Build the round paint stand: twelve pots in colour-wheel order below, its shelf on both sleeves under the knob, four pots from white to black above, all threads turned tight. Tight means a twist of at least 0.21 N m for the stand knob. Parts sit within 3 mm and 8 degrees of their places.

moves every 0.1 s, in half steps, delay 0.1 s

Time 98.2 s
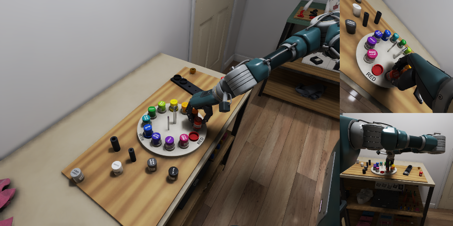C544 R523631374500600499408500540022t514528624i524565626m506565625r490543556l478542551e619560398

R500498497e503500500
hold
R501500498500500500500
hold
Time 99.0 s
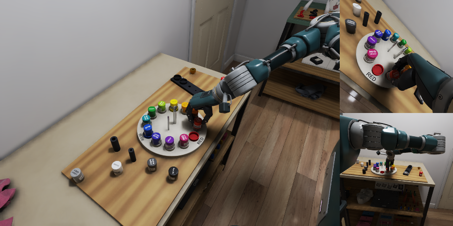C544 R523631374500600500408500540022t514528624i524565626m506565625r490543556l478542551e619560398

Rt499500500i501500500m499500500
Rt500499500i500501500m500501500
Rt500499500i500502500m500502500
R500496497t500499500i499502500m500502500
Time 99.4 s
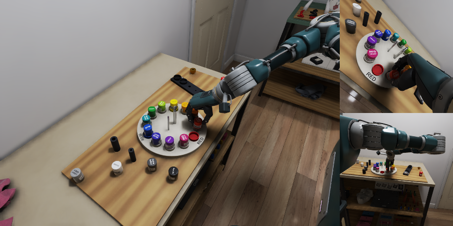C544 R523631374500600500408500540027t514525624i524567626m506566625r490543556l478542551e619560398

R500490497t500498500i500503500m500503500
R501478496t500492500i500508500m500509500r500498503l500499501
R501466496t501490500i500510500m500510500r500498507l501498505
R509464514502502501500r500500505l500498504
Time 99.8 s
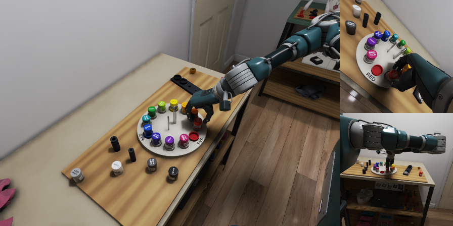C544 R523628374500600499408500540041t514519624i524574626m506575625r490541559l478541553e620559398

R522474541502506501500t501496500r500500503l501498504
R539484568500512500500r500500502l500499504
R549492585500520500500
R554496592500524500500r500500502
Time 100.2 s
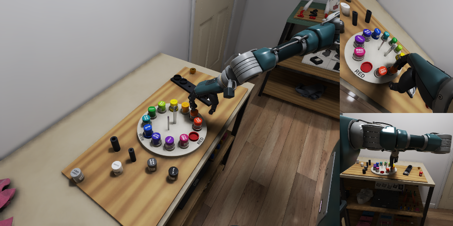C544 R530624387500600500412500547048t515515624i524578626m506578625r490541563l478539558e631557394

R553500593500528500500r500500502l501500502
R553500593500530500500
R555498594500532500500
R555498594500532500500r500499501
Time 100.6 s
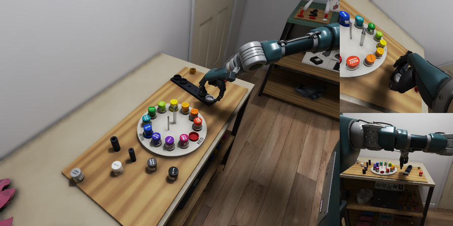C544 R541624407499600499424500565049t515515624i524578626m506578625r490541565l479539560e642556389

R555500594500532500500
R552500595501530498500
R553500593501528498500
R552500592502526501500
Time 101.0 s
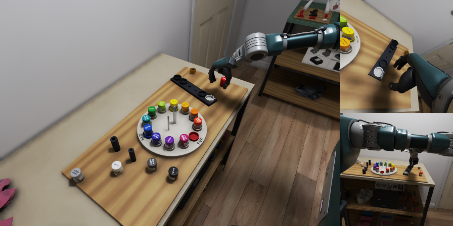C544 R552624427500600499439501579049t515515624i524578626m506578625r490540566l479539560e646556387

R551502589502524501500
R545508575501518498500
R533516556501510498500
R518520533502504501500
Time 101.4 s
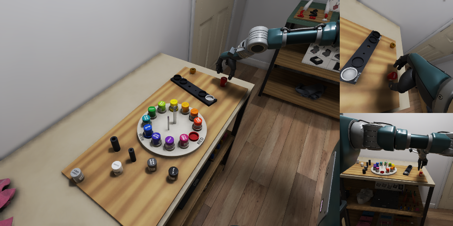C544 R561626443500600499450501587049t515515624i524578626m506578625r490540566l479539560e646556386

R509522511
R503520500
R501514496
R500506497
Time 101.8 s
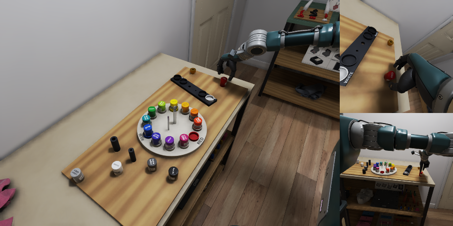C544 R562630445499600499451500587049t515515624i524578626m506578625r490540566l479539560e646556387

R500502497
hold
hold
R500500497t500501500i500499500m501499500
R500510497501500498500t500506500i500493500m501494500
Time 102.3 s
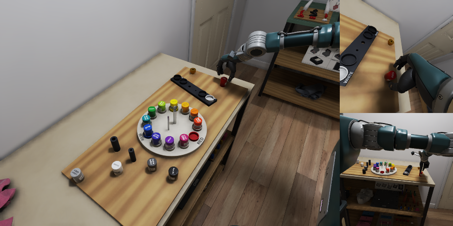C544 R562631445499600500451500587049t515515624i524578626m506578625r490540566l479539560e645556387

R498522499t500512500i500487500m500488500
R498526499t500512500i500487500m500488500
R500524497t500511500i499493500m500489500
R501514496t500505500i499494500m500494500
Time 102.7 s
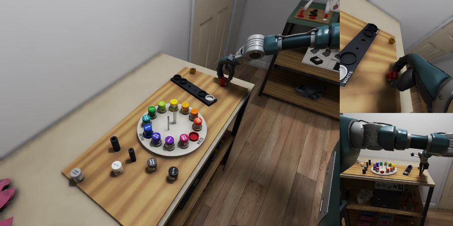C544 R562635446500600500451500587026t515525625i524566626m506566626r490540566l479539560e644557388

Rt501505499i499495499m500498499l500500499
R501504496498500499500t502515495i499490497m499493496r500500498l500500498
Rt503526491i498486495m499488494r500500497l501500497
Rt503527491i498486495r500500497
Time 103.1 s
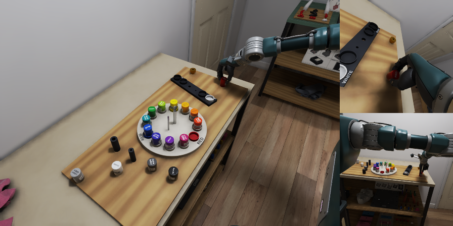C544 R562636446500600500451500587024t515526624i524564626m506565625r490540565l479539559e643557388

R502500497t503528490i497484495m500486495r500500497l501501497
R502490497t503528490r500500497
R500478493r500500497l500500498
R493464480r500500497l500500498
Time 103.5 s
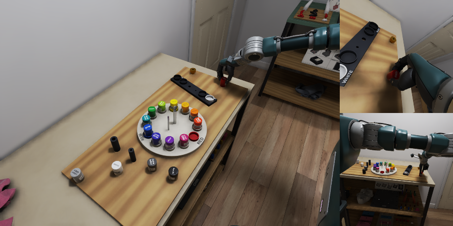C544 R562635445500600499451501587023t515527624i524564626m506564625r490540561l479540555e644557388

R482458460t503527491i498485495m499487495l500500498
R466460435500498500500t503525492m499488495r500501497l500501498
R454468414498496499500t503524492i498486495l500501498
R449474403500494500500t502523493i498487496m500489496
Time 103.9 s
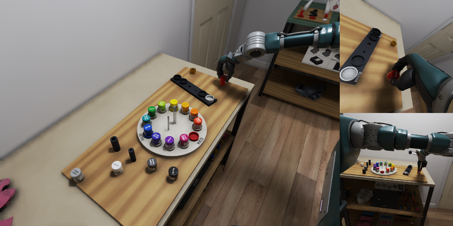C544 R557628436500600499450501587023t515527624i524563626m505564625r490540558l479540553e645556387

R450478402500494500500t502522493r500501499l500501499
R452480400500494500500m501490496
R449480401498494499500t502521494i497488496r499501499l500501499
R449480401498494499500r499501499
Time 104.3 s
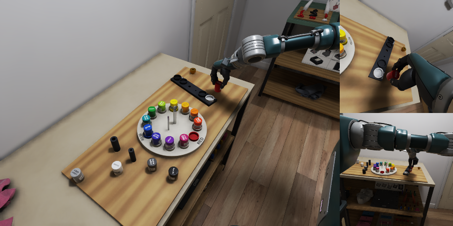C544 R547623416500600500446501584023t515527624i525563626m506564626r490541557l478541551e641557390

R449478401500494500500r500502499
R449478401500494500500m499490496e448504527
R449478401500492500500e438502527
R450480402500492500500t503523493e427502526
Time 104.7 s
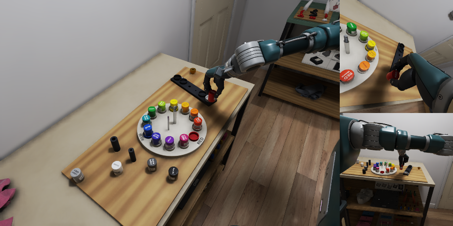C544 R536619396501600499443501582023t515526624i524563626m506564626r490543556l478542551e629558395

R452482400500494500500
R449482401500494500500
R449488401498494499500
R452504406t502524492i498487495m500489495
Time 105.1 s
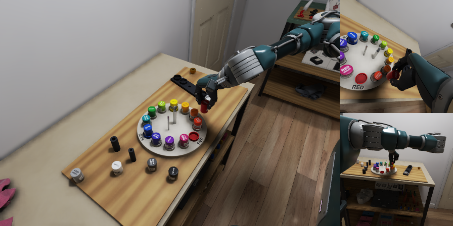C544 R526616376500600500439500579023t515526624i524563626m506564626r490543556l478542551e609560400

R460522416500496500500
R475542447
R490552473t503526491e475526497
R499544492t503527491i498486496m500488495e494514498
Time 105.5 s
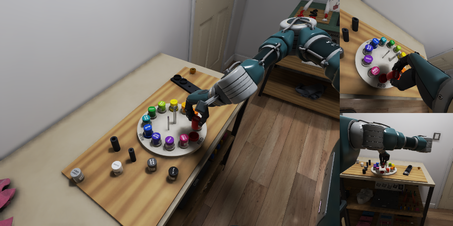C544 R519621362501600500437501578023t515526624i524563625m506564625r490543556l478542551e595566400

R501532496
R500520497i497485495
R500512497t503526491i497486495m499488495
Rt503525492
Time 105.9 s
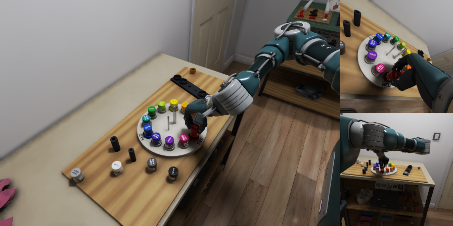C544 R519628362501600499437501578023t515526624i524563626m507564625r490543556l478542551e594568400

hold
Rt503524493i497487496m500489496
hold
Rt503523493
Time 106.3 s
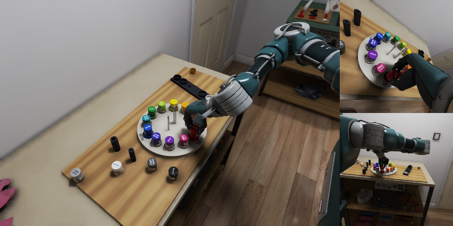C544 R519628362501600499437501578023t515526624i524563626m507564625r490543556l478542551e594568400

R500502500t502523493i498487496
R500504500500500503500
R501508498
R502510497t502522493i498488496m499490496
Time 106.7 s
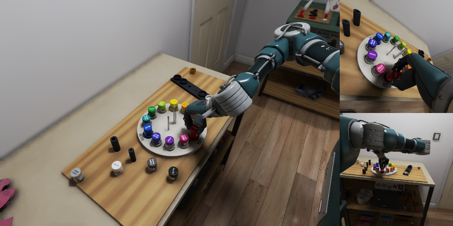C544 R519629362499600499437500578023t515526624i524563626m507564626r490543556l478542551e595568399

R501512496
R500512497t502521493
R500510497t502522493
R501508498
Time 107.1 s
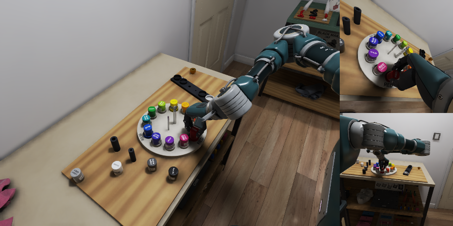C544 R519632362500600499437500578023t515526624i525563626m506564626r490543556l478542551e595570399

Rt502523492i497487495m500489495
hold
Rt502524492
Rt503525492
Rt501512497i499494498m500495498
R500500497501498498500t500499500i501500500m500500501
Ri500501500m500501500
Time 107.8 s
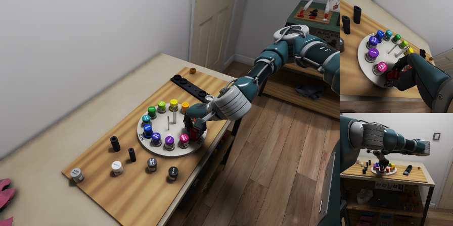C544 R519632362499600499437500578024t515526624i524564626m506564625r490543556l478542551e595570399

Rt500499500i500502500m500502500
R501496496t500499500i499502500
R501490496t500497500i500503500m500503500
R500478497500500500500t500493500i500508500m500507500r500499502l500499501
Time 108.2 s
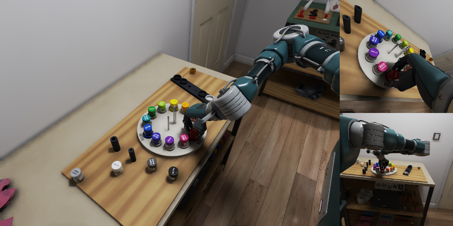C544 R519632362500600500437500577028t515523624i524566626m506567625r490543556l478542551e594570399

R501466498t500496500i500507500r500498506l501498505
R488456493500498500500t500499500r500498504l500499504
R467450484500494500500i499502500m500502500r500499507l501499506
R438458472500488500500r500499505e441480496
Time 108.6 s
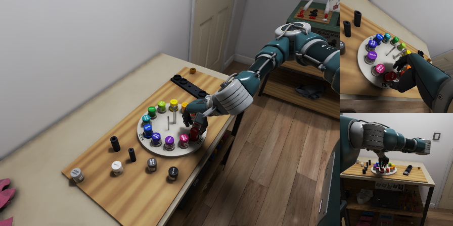C544 R517624362500600499436500577039t515519624i524573626m506573625r490541560l478540555e592567400

R413472464500480500500r500499505l501499504e421486489
R397486457500472500500l500500502e416494483
R396494456500466500500l500500501e421496479
R396496456500464500500e427496479
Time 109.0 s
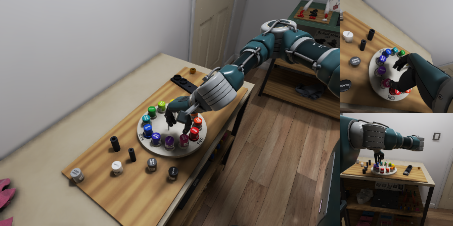C544 R499619354501600499425501566039t515520624i523574626m506574625r490540566l479539559e575564397

R396498456500466500500e427500474
R397498457500468503500e431498472
R401500460500470503500
R414508465500478503500
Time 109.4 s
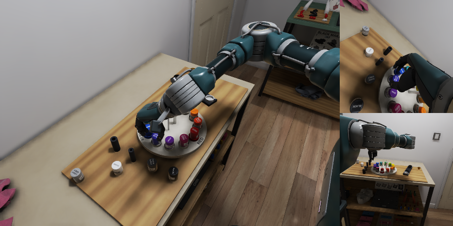C544 R478619346501600500411501546039t515520624i523574626m506574625r490540566l479539559e559564390

R434514472499486502500
R461524482499492502500
R486526492
R500522497
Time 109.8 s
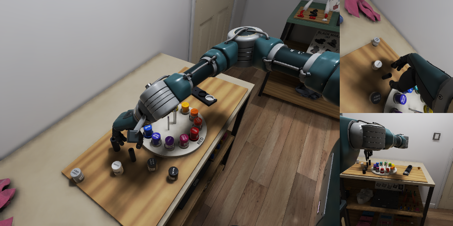C544 R465623341501600499407501537039t515520624i523574626m506574625r490540566l479539559e553567386

R501514498
R501508498
R500504497
hold
